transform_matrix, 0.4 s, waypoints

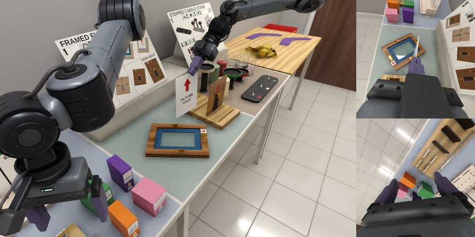R 598 -228 210, 2 3 -100, 25 -97 -3, 94. L -12 -46 231, 60 -47 -64, -63 -78 -2, 1. Base. Camera 796 -18 589, -80 -8 -59, -10 99 0
right matrix: 0.968 0.251 0.022 0.598 0.250 -0.968 0.034 -0.228 0.029 -0.028 -0.999 0.210; gripper: 0.094
left matrix: 0.491 -0.630 0.602 -0.012 -0.416 -0.777 -0.473 -0.046 0.765 -0.019 -0.643 0.231; gripper: 0.001
base: 0.000 0.000 0.000

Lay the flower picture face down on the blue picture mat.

right matrix: 0.968 0.251 0.021 0.598 0.251 -0.967 0.035 -0.227 0.029 -0.029 -0.999 0.209
left matrix: 0.228 -0.854 0.469 0.022 -0.606 -0.501 -0.618 -0.049 0.762 -0.143 -0.631 0.230; gripper: 0.000
